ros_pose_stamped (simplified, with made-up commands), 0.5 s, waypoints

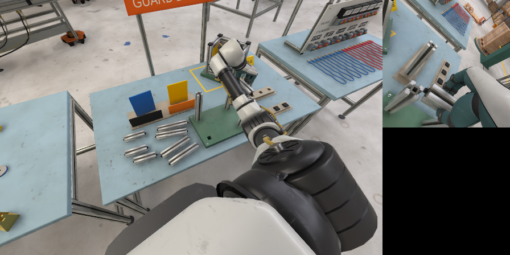R 410 -604 262, -6 -2 -100, -18 -98 3, 22, tips 15 30 124, 23 67 125, 6 67 125, -10 43 56, -22 41 51. Base. Head -35 55. Camera 51 -48 766, 47 -33 -82, -57 -82 0
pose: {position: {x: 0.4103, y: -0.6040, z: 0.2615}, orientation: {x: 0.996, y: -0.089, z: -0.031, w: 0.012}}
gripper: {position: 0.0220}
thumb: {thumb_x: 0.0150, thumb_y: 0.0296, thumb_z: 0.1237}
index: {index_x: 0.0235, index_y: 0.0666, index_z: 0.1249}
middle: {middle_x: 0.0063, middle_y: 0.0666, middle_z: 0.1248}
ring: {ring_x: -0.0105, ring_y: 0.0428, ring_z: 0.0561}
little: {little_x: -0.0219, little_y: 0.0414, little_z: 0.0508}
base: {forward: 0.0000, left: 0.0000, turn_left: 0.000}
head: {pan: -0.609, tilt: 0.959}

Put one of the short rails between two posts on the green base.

pose: {position: {x: 0.4113, y: -0.6044, z: 0.0964}, orientation: {x: 0.995, y: -0.096, z: -0.032, w: 0.011}}
gripper: {position: 0.0073}
thumb: {thumb_x: 0.0169, thumb_y: 0.0439, thumb_z: 0.1200}
index: {index_x: 0.0227, index_y: 0.0596, index_z: 0.1232}
middle: {middle_x: 0.0059, middle_y: 0.0567, middle_z: 0.1209}
ring: {ring_x: -0.0102, ring_y: 0.0426, ring_z: 0.0562}
little: {little_x: -0.0212, little_y: 0.0410, little_z: 0.0509}
base: {forward: -0.0001, left: 0.0002, turn_left: 0.000}
head: {pan: -0.608, tilt: 0.959}
